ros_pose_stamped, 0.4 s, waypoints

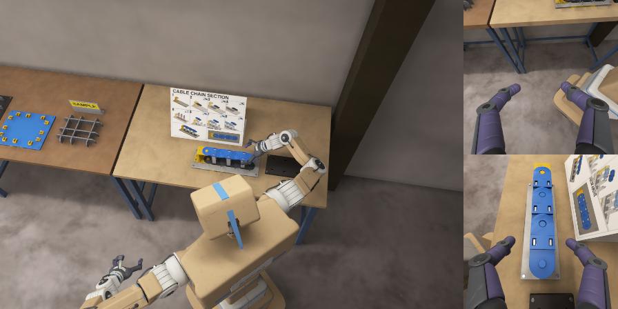R 443 -382 142, 48 45 -76, 69 -72 1, 86, tips 0 -52 146, 0 51 147. L 280 362 190, 48 -50 -72, -72 -70 0, 68, tips 0 43 146, 0 -42 147. Base. Camera -351 228 1895, 41 -27 -87, -57 -82 -1
right_pose: {position: {x: 0.4434, y: -0.3816, z: 0.1415}, orientation: {x: -0.868, y: -0.352, z: -0.326, w: 0.127}}
right_gripper: {position: 0.0863}
right_thumb: {thumb_x: 0.0000, thumb_y: -0.0517, thumb_z: 0.1463}
right_index: {index_x: 0.0000, index_y: 0.0512, index_z: 0.1472}
left_pose: {position: {x: 0.2796, y: 0.3620, z: 0.1900}, orientation: {x: 0.856, y: -0.360, z: 0.342, w: 0.145}}
left_gripper: {position: 0.0684}
left_thumb: {thumb_x: 0.0000, thumb_y: 0.0426, thumb_z: 0.1463}
left_index: {index_x: 0.0000, index_y: -0.0425, index_z: 0.1465}
base: {forward: 0.0000, left: 0.0000, turn_left: 0.000}

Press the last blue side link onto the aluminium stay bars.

right_pose: {position: {x: 0.4058, y: -0.3762, z: 0.2067}, orientation: {x: -0.868, y: -0.352, z: -0.325, w: 0.128}}
right_gripper: {position: 0.0895}
right_thumb: {thumb_x: 0.0000, thumb_y: -0.0531, thumb_z: 0.1463}
right_index: {index_x: 0.0000, index_y: 0.0530, index_z: 0.1472}
left_pose: {position: {x: 0.2794, y: 0.3619, z: 0.1900}, orientation: {x: 0.856, y: -0.360, z: 0.342, w: 0.146}}
left_gripper: {position: 0.0689}
left_thumb: {thumb_x: 0.0000, thumb_y: 0.0432, thumb_z: 0.1460}
left_index: {index_x: 0.0000, index_y: -0.0428, index_z: 0.1465}
